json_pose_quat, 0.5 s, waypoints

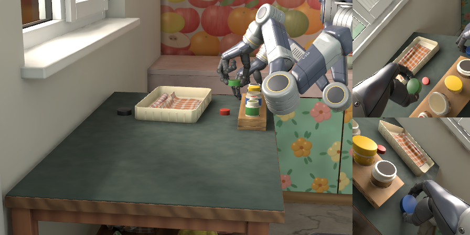R 380 -188 796, 0 0 -100, 97 24 0, 47, tips 15 14 124, 24 76 126, 6 76 126, -10 43 56, -22 41 51. L 421 57 900, 0 0 -100, -95 31 0, 35, tips 15 -21 124, 24 -71 126, 6 -69 125, -10 -43 56, -22 -41 51. Base. Camera 368 1914 1278, 12 -96 -26, -99 -13 0
{"right": {"position": [0.380, -0.188, 0.796], "rotation": [0.001, 0.615, 0.789, 0.001], "gripper": 0.047, "thumb": [0.015, 0.014, 0.124], "index": [0.024, 0.076, 0.126], "middle": [0.006, 0.076, 0.126], "ring": [-0.010, 0.043, 0.056], "little": [-0.022, 0.041, 0.051]}, "left": {"position": [0.421, 0.057, 0.900], "rotation": [0.001, 0.589, -0.808, 0.001], "gripper": 0.035, "thumb": [0.015, -0.021, 0.124], "index": [0.024, -0.071, 0.126], "middle": [0.006, -0.069, 0.125], "ring": [-0.010, -0.043, 0.056], "little": [-0.022, -0.041, 0.051]}, "base": [0.000, 0.000, 0.000]}

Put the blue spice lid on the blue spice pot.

{"right": {"gripper": 0.032, "thumb": [0.016, 0.026, 0.123], "index": [0.023, 0.071, 0.125], "middle": [0.006, 0.070, 0.124], "ring": [-0.011, 0.043, 0.056], "little": [-0.021, 0.041, 0.051]}, "left": {"position": [0.386, 0.128, 0.900], "rotation": [0.002, 0.698, -0.716, -0.002], "gripper": 0.020, "thumb": [0.018, -0.053, 0.114], "index": [0.022, -0.054, 0.121], "middle": [0.005, -0.055, 0.120], "ring": [-0.011, -0.043, 0.056]}}
